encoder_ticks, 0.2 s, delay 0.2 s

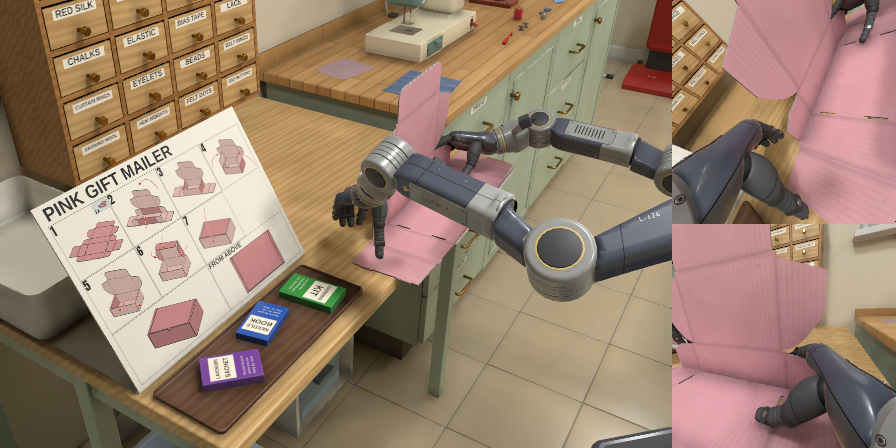R joints 23 41 -31 54 82 -40 -24, 698 -111 824, 25 73 -64, 92 3 38, 76, tips 29 6 126, 21 98 125, 4 97 126, -12 92 122, -27 93 108. L joints 28 72 -59 42 75 -64 -34, 694 223 844, -1 0 -100, -79 61 0, 96, tips 15 10 124, 21 -104 125, 4 -104 125, -13 -105 121, -28 -103 103. Torso joints 496. Base. Camera 171 1157 1554, 45 -71 -54, -84 -54 0
2307,2516,1696,2667,2983,1594,1779,76,29,6,126,21,98,125,4,97,126,-12,92,122,-27,93,108,2367,2865,1375,2525,2903,1318,1658,96,15,10,124,21,-104,125,4,-104,125,-13,-105,121,-28,-103,103,496,0,0,2048

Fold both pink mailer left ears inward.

2298,2504,1700,2655,2994,1606,1742,85,15,-3,125,21,96,126,4,96,126,-12,92,122,-27,93,108,2426,2810,1322,2722,2858,1319,1770,96,15,10,124,21,-104,125,4,-104,125,-12,-105,121,-28,-103,103,495,0,0,2048
